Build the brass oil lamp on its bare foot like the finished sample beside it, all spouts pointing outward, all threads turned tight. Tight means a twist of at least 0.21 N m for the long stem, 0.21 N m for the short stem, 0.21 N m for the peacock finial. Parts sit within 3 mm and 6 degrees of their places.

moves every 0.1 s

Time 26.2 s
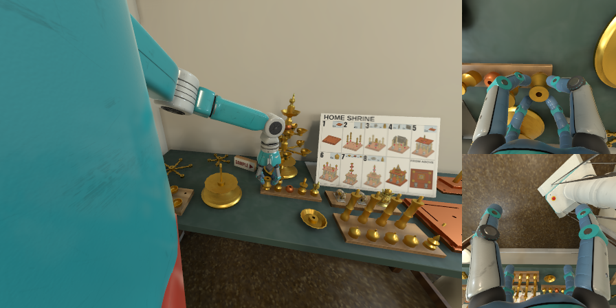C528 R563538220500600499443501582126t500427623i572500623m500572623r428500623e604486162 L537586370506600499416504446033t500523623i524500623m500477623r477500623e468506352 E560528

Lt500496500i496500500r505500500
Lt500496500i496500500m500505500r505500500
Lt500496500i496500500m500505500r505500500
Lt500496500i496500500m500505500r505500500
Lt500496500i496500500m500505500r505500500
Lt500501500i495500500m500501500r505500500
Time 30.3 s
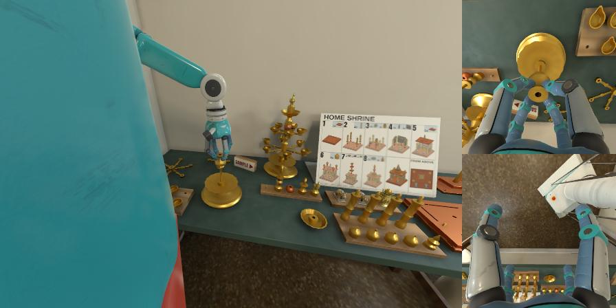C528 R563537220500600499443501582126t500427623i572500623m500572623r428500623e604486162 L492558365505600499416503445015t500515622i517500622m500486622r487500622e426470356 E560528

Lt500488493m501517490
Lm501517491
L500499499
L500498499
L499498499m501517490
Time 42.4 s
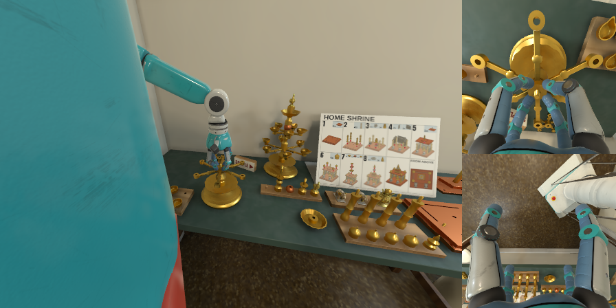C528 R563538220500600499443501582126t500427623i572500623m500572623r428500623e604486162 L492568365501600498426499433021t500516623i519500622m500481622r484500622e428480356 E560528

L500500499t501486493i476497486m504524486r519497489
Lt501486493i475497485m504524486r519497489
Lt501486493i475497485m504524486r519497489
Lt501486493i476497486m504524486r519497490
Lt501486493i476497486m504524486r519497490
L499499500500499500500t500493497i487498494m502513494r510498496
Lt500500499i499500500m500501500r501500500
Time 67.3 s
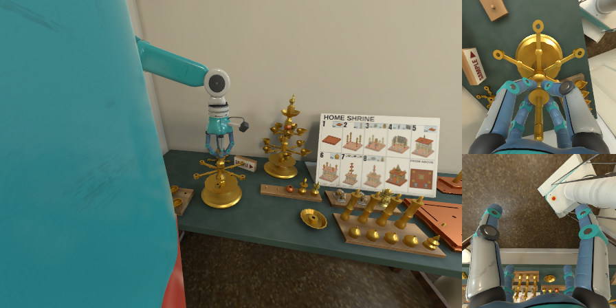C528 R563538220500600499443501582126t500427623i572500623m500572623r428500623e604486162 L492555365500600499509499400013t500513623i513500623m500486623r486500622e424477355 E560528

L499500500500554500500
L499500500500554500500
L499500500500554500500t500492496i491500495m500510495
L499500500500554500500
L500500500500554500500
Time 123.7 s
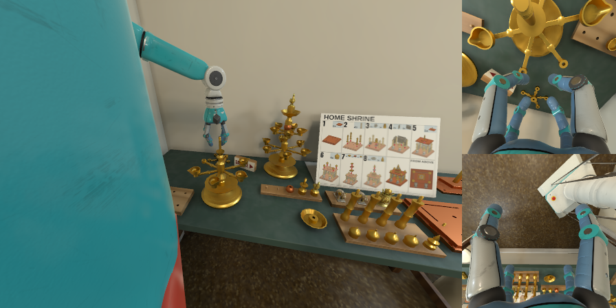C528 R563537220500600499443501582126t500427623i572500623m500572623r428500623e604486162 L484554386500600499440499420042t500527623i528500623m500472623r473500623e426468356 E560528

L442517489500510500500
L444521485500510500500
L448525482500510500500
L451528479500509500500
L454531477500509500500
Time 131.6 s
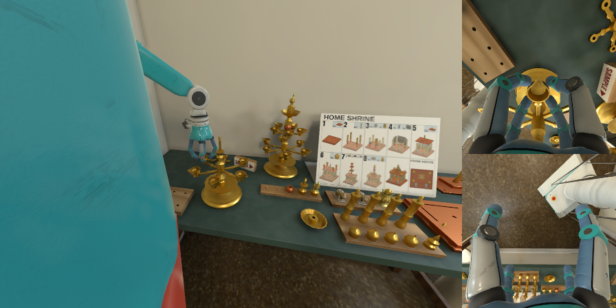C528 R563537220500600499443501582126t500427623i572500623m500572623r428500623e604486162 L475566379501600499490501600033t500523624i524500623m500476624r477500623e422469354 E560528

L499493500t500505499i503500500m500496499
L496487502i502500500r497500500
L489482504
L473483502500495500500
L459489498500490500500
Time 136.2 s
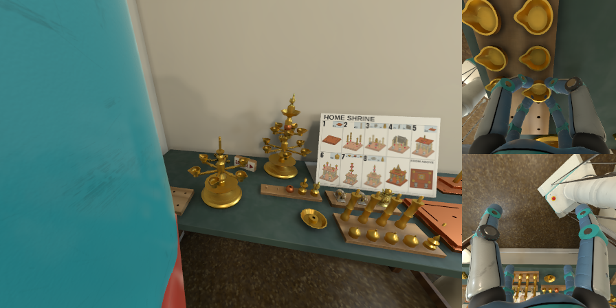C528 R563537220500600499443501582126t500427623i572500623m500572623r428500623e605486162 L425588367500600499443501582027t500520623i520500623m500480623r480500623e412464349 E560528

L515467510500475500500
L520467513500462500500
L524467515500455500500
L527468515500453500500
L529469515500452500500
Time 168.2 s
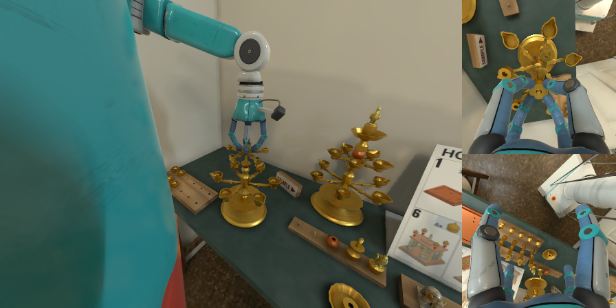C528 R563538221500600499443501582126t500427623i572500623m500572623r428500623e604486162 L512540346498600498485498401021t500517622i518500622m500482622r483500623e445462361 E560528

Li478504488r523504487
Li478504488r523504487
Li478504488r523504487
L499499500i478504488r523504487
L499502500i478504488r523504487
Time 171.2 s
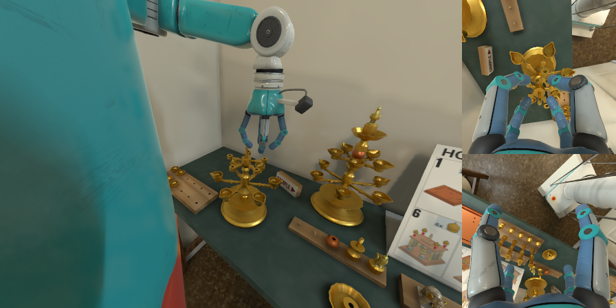C528 R563537221500600499443501582126t500427623i572500623m500572623r428500623e604486162 L522535336499600499487499401038t500526623i526500623m500474623r474500623e454463362 E560528

L538526468500496499500
L539532470500496499500
L538536473501495499500
L538538477501495499500
L538540480500496499500
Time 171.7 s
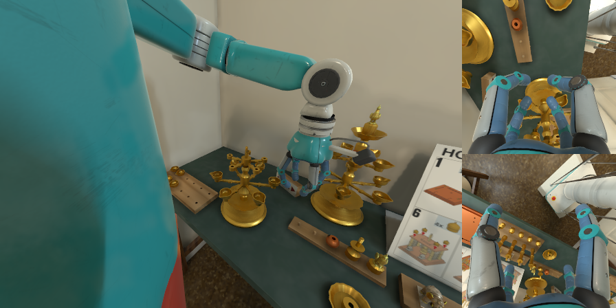C528 R563537221500600499443501582126t500427623i572500623m500572623r428500623e604486162 L543554321499600500496499400038t500526623i526500623m500474623r474500623e480481358 E560528

L538541483500496499500
L537541485500496499500e537528474
L537541488501496499500e534525472
L533538491501496499500
L527533494500497499500
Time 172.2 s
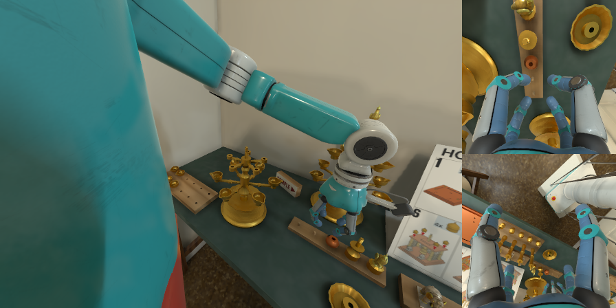C528 R563538221500600499443501582126t500427623i572500623m500572623r428500623e604486162 L563577314500600500504500400038t500526623i526500623m500474623r474500623e500497344 E560528

L521525496500498499500
L513516498
L506507499
L502501500
L500499500
hold
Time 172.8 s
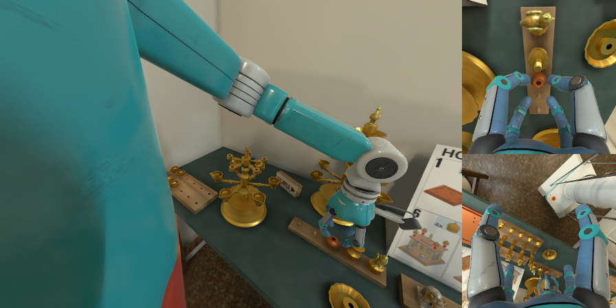C528 R563538221500600499443501582126t500427623i572500623m500572623r428500623e604486162 L569584313500600500505500400038t500526623i526500623m500474623r474500623e505502336 E560528

hold
L499503500
L499509501
L499515500
L499518500
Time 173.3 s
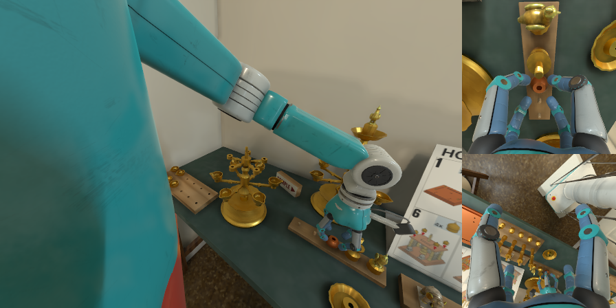C528 R563538221500600499443501582126t500427623i572500623m500572623r428500623e604486162 L569589313500600500505500400038t500526623i526500623m500474623r474500623e505505335 E560528

L499515500
L500508500
hold
hold
hold
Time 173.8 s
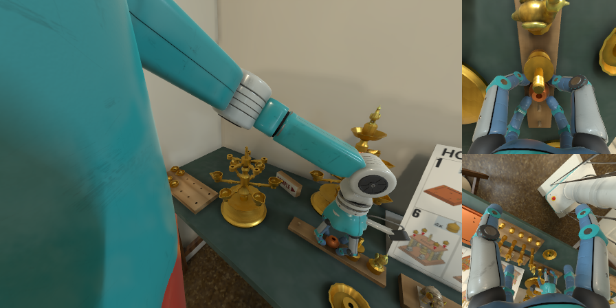C528 R563538221500600499443501582126t500427623i572500623m500572623r428500623e604486162 L569593313500600500505500400038t500526623i526500623m500474623r474500623e506507332 E560528

L499499500t500496500i496500500m500505500r505500500
hold
Li496500500m500505500r505500500
Lt500496500i496500500m500505500r505500500
Li496500500m500505500r505500500
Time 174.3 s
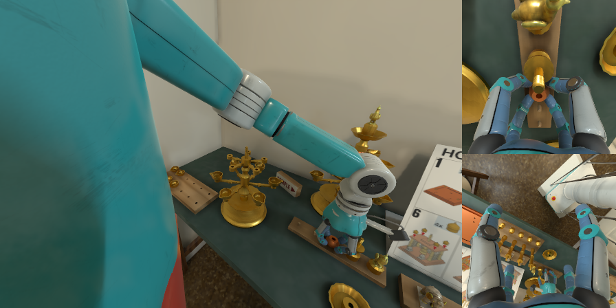C528 R563538221500600499443501582126t500427623i572500623m500572623r428500623e604486162 L569593314500600500505500400028t500521623i521500623m500480623r480500623e506507332 E560528

Lt500496500i496500500m500505500r505500500
Lt500501500i498500500m500501499r501500499
Lt500497499i494500498m500507497r507500497
Lt500492496i488500494m500513493r513500493
Lt500488495i484500492m500517492r517500492
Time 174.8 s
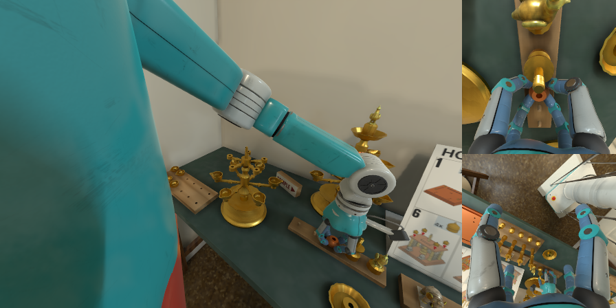C528 R563538221500600499443501582126t500427623i572500623m500572623r428500623e604486162 L569593314500600500505500400025t500520623i520500623m500482623r482500623e506507332 E560528

L499497499
L499494499
L498486500
L495477500e497486513
L487467501
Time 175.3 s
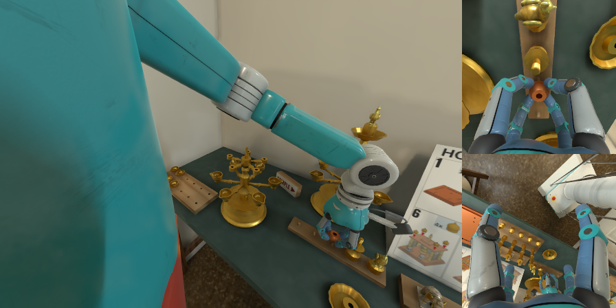C528 R563538221500600499443501582126t500427623i572500623m500572623r428500623e604486162 L567586314501600500505500400023t500519622i519500622m500482623r482500623e505504336 E560528

L476459504
L467456507
L463454509
L462453511
L461454514e465468526
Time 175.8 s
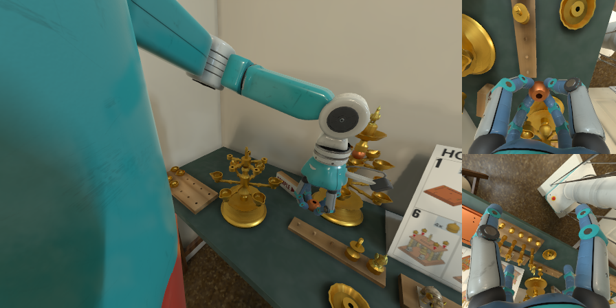C528 R563538221500600499443501582126t500427623i572500623m500572623r428500623e604486162 L548562319501600500505500400023t500519622i519500622m500482623r482500623e489491353 E560528

L460456517e463466523
L460458519
L461459522
L461461525
L461464528
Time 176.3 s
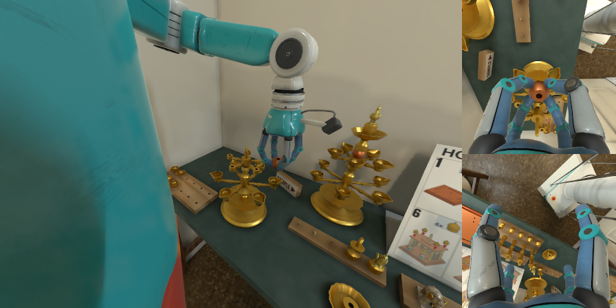C528 R563537221500600499443501582126t500427623i572500623m500572623r428500623e604486162 L527540331501600500505500400023t500519622i519500622m500482623r482500623e465472362 E560528

L463469530
L468475530
L474483527
L481491521500499501500
L489498513
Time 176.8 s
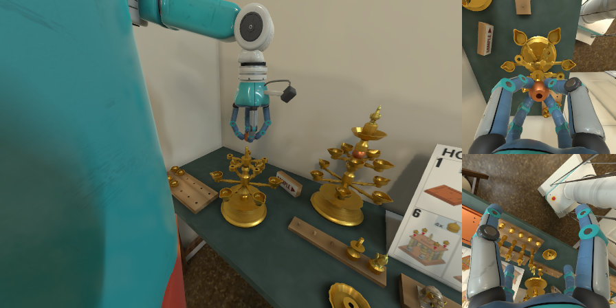C528 R563537221500600499443501582126t500427623i572500623m500572623r428500623e604486162 L512531345500600500506500400023t500519622i519500622m500482623r482500623e444459361 E560528

L496501506
L499501502
hold
hold
hold
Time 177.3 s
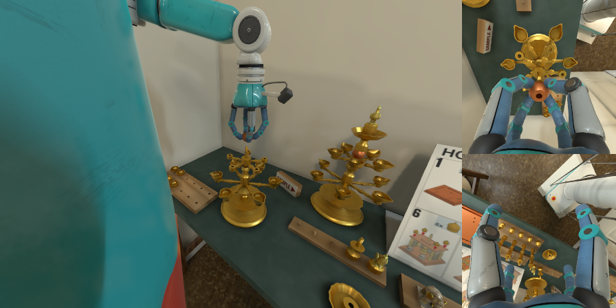C528 R563537221500600499443501582126t500427623i572500623m500572623r428500623e604486162 L512532346500600500506500400023t500519622i519500622m500482623r482500623e443459361 E560528

L499501500
L499504500499500499500
L499508500
L499509500499500499500
L499509499
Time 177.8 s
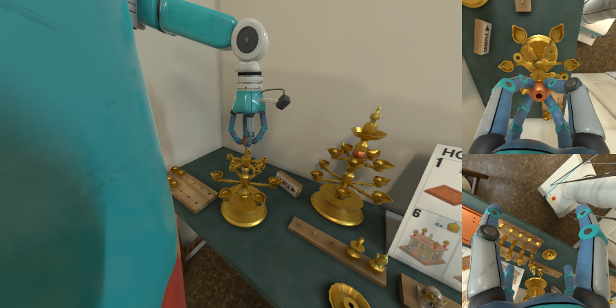C528 R563537221500600499443501582126t500427623i572500623m500572623r428500623e604486162 L512535346501600498506498400023t500519622i519500622m500482623r482500623e443460361 E560528

L499508499t500490495i485501493m500515493r515501493
L499507500
L500507500i485501492r515501493
L500506499i485501493r515501493
L499503499i485501493r515501493
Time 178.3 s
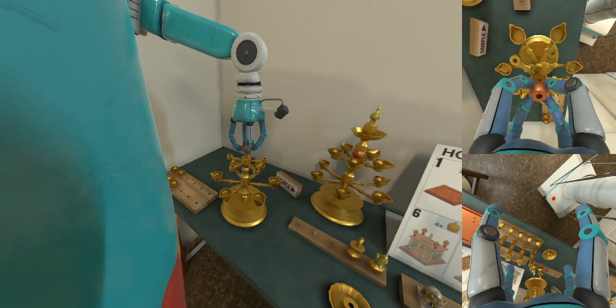C528 R563537221500600499443501582126t500427623i572500623m500572623r428500623e604486162 L512540346501600498506498400023t500519622i519500622m500482623r482500623e444463361 E560528

L499501500i485501493r515501493
Li485501493r515501493
Li485501493r515501493
Li485501493r515501493
Li485501493r515501493
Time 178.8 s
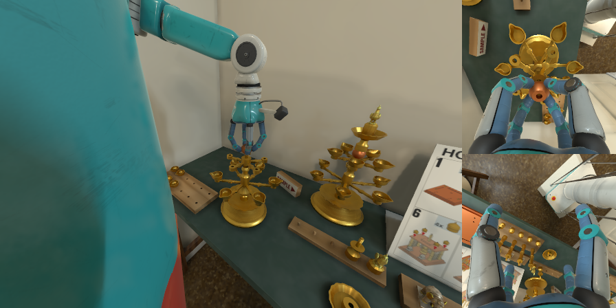C528 R563537221500600499443501582126t500427623i572500623m500572623r428500623e604486162 L512541346501600498506498400023t500519622i519500622m500482623r482500623e444463361 E560528

L499501499i485501493r515501493
L499505500i485501493r515501493
L499508500499500499500i485501493r515501493
L499508500i485501493r515501493
L499506500i485501493r515501493
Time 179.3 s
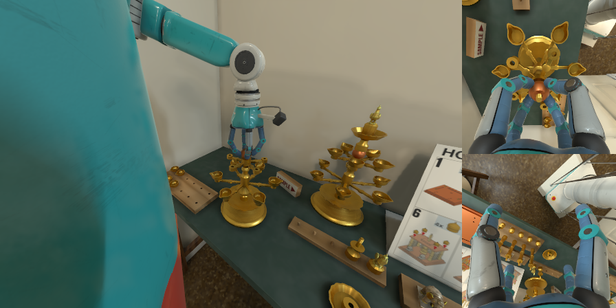C528 R563537221500600499443501582126t500427623i572500623m500572623r428500623e604486162 L512545347502600497506497400023t500519622i519500622m500482623r482500623e444464361 E560528

L499503500i485501493r515501493
L499501499i485502493r515502493
Li485502493r515502493
Li485502493r515502493
Li485502493r515502493
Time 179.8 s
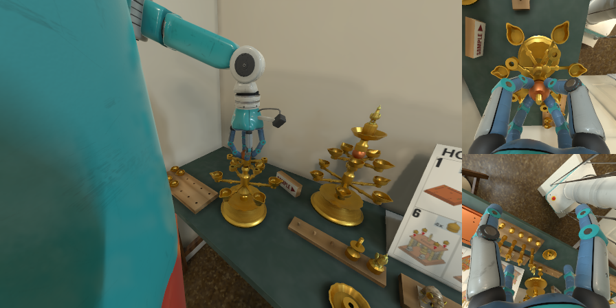C528 R563537221500600499443501582126t500427623i572500623m500572623r428500623e604486162 L512545347502600497505497400023t500519622i519500622m500482623r482500623e444465361 E560528

Lt500492496i488501495m500511495r512501495
Lt500497499i496500499m500504499r504500499
L499500500500499500500t500501500i501500500m500499500r499500500
L499499500t500502500i502500500m500498500r498500500
L499499500500501500500t500503500i503500500m500497500r497500500
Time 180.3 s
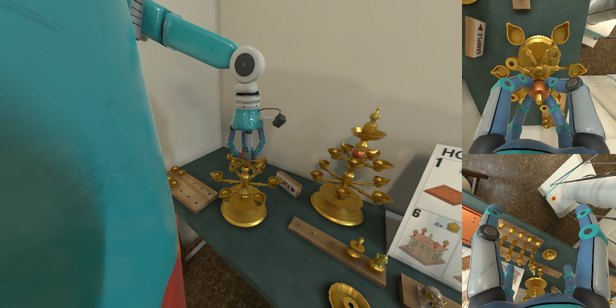C528 R563537221500600499443501582126t500427623i572500623m500572623r428500623e604486162 L512545347502600498506497400027t500521623i521500623m500480623r480500623e444465361 E560528

L500496500t500504500i504500500m500496500r496500500e502496500
L500492500t500505500i505500500m500494500r494500500
L500483500t500503500i503500500
L500475497i502500500
L503470490
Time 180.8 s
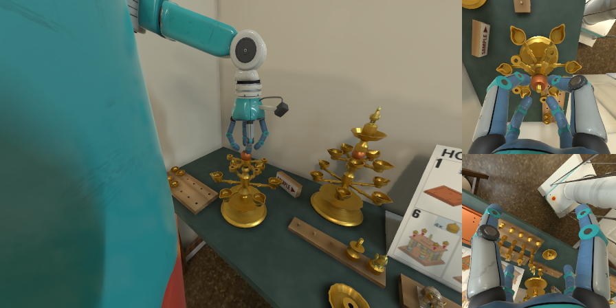C528 R563538221500600499443501582126t500427623i572500623m500572623r428500623e604487162 L512538346502600498505497400038t500526623i525500623m500475623r475500623e443462361 E560528

L507472480499500500500
L515483466
L523498456499500499500
L531510454
L537518456499500499500e556528500
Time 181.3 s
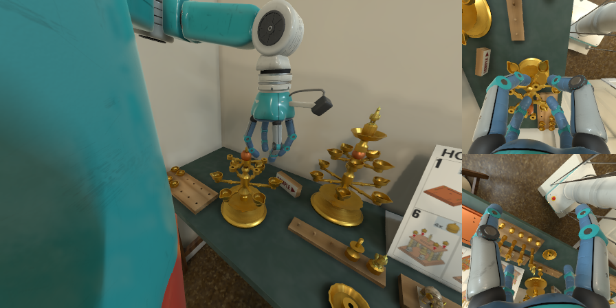C528 R563538221500600499443501582126t500427623i572500623m500572623r428500623e604486162 L524535325503600496505496400038t500526623i526500623m500474623r474500623e457467363 E560528

L540524461499499498500
L542527466499500498500
L543531471499500498500
L545533476499500498500
L546535482499500498500
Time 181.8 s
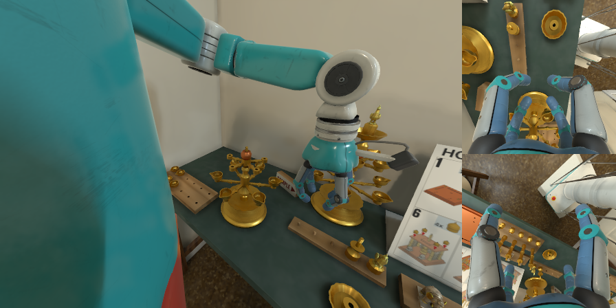C528 R563537221500600499443501582126t500427623i572500623m500572623r428500623e604486162 L549552309506600494505494400038t500526623i526500623m500474623r474500623e486483356 E560528

L546536486499500498500
L545535491499500498500
L543534495499500498500e530519473
L537530499
L530523501
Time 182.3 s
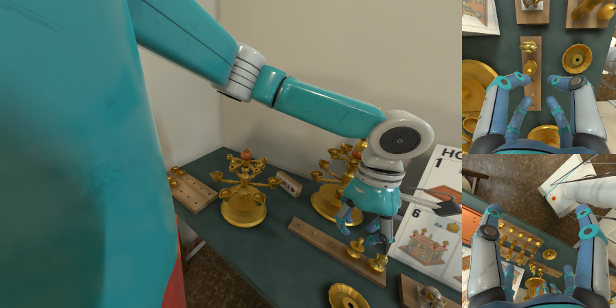C528 R563538221500600499443501582126t500427623i572500623m500572623r428500623e604486162 L572571305508599493505492400038t500526623i526500623m500474623r474500623e504496341 E560528

L519515502500500499500
L511508502
L505503501
hold
hold
hold
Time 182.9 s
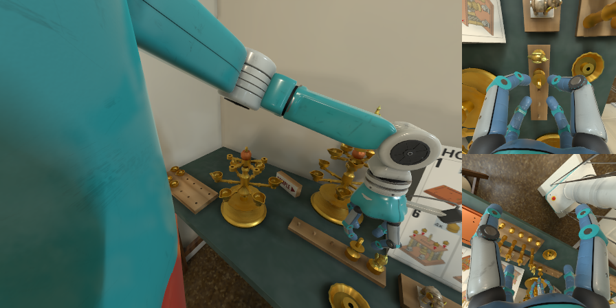C528 R563538221500600499443501582126t500427623i572500623m500572623r428500623e604486162 L577575306508599492505492400038t500526623i526500623m500474623r474500623e508499336 E560528

L499504500t500499500i497500499m500503499r504500499
L499511500t500495498i491500497m500509497r509500497
L499520500t500499500i497500499m500503499r503500499
L499527499t500501501i502500501m500498501r498500501
L499529500
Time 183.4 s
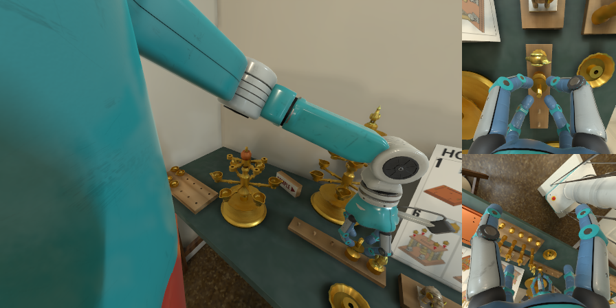C528 R563538221500600499443501582126t500427623i572500623m500572623r428500623e604486162 L577584306508599492505492400032t500524622i521500622m500478622r479500622e508504333 E560528

L499527500
L499519500
L499510499
L500503499
hold
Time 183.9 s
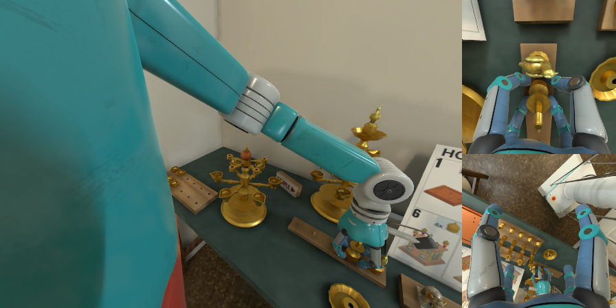C528 R563538221500600499443501582126t500427623i572500623m500572623r428500623e604486162 L577593306508599492505492400037t500525623i525500623m500475623r475500623e509509328 E560528

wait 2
Lt500495500i496500500m500505500r505500500
hold
Lt500495500i495500500m500505500r505500500
Lt500495500i495500500m500505500r505500500
Lt500495500i495500500m500505500r505500500
Lt500499500i499500500m500501500r506500500
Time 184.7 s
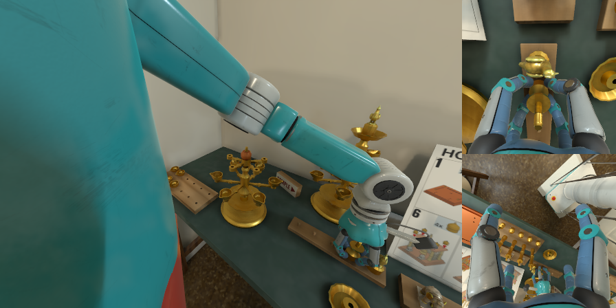C528 R563538221500600499443501582126t500427623i572500623m500572623r428500623e604486162 L577593306508599492505492400025t500519624i520500624m500480624r481500624e509509328 E560528

Lt500495498i493500497m500507497r507500497
Lt500490494i485500492m500515492r514500492
Lt500487493i482500490m500518490r517500490
Lt500490495i485500493m500514493r513500493
L500496500t500491496m500513494
L500494500r512500494
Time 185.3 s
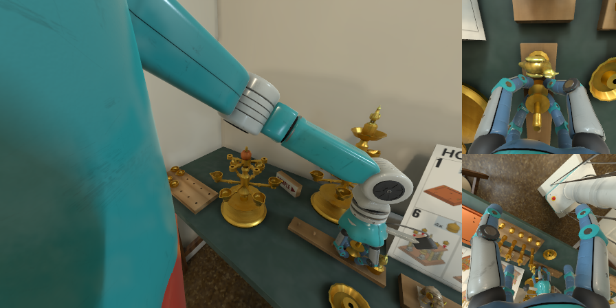C528 R563538221500600499443501582126t500427623i572500623m500572623r428500623e604486162 L577593306508599492505492400022t500518623i520500623m500482623r483500623e509509328 E560528

L498487500e499491509
L494478501
L485469503500497500500t500490495i484500492m501514493r513500493
L473464506500493500500m501514493
L463461510500489500500t500489494i482500491m501516492r515500492
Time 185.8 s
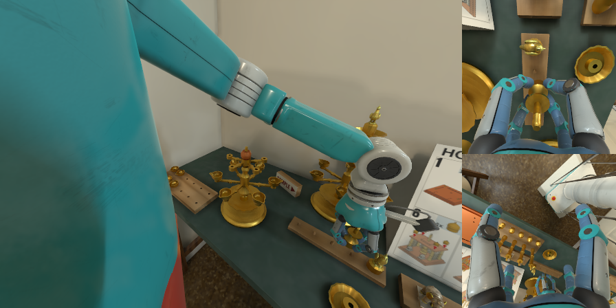C528 R563538221500600499443501582126t500427623i572500623m500572623r428500623e604486162 L570580308509599493510492401022t500518623i520500623m500482623r483500623e503501339 E560528

L459460513500487501500t500488494i480500490m501518491r517500491
L458459514500486501500t500487494m501519491e464475532
L458459516500486501500i479500489m501519490e462473529
L459458519499486500500m501519490e460473525
L459459520499486500500m501519490e458472521
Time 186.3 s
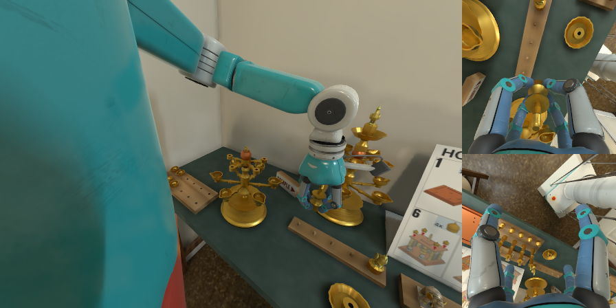C528 R563538221500600499443501582126t500427623i572500623m500572623r428500623e604486162 L548559317510599496536492407022t500517623i520500623m500482623r483500622e482488356 E560528

L460460522500485501500m501519490e457469518
L461461524500485501500m501519490
L462461526500486500500m502519490
L462462528500486500500m502519490
L463466530500486500500m502519490
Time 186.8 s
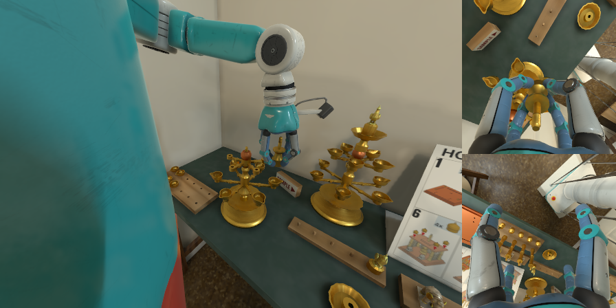C528 R563538221500600499443501582126t500427623i572500623m500572623r428500623e604486162 L528540329511599498558492419022t500517623i520500623m500482623r483500622e456470363 E560528

L465470531500487500500m502519490
L470479529500489500500m502519490
L477491526500492500500m502519490
L485501518500495500500m502519490
L493505509m502519490
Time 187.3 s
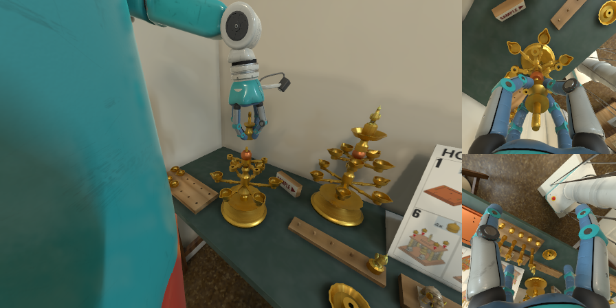C528 R563538221500600499443501582126t500427623i572500623m500572623r428500623e604486162 L512530346512599500574492433022t500517623i520500623m500482623r483500622e437457359 E560528

L498505502m502519490
Lm503519490
Lm503519490
Lm503519490
Lm503519490
L499500500m503519490
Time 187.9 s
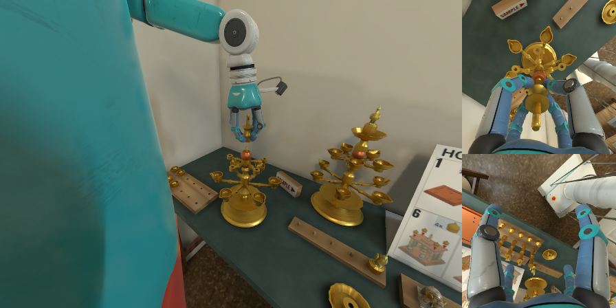C528 R563538221500600499443501582126t500427623i572500623m500572623r428500623e604486162 L512532346511599500574492433022t500517623i520500623m500482623r483500622e437458359 E560528

L499502499501500500500m503519490
L500506499t501488494i479499489m503519490
L500509499501500501500t501488494i479499489m503519490
L499509499t501488494i479499489m503519490
L499507499t501488494i479499489m503519490r516499492
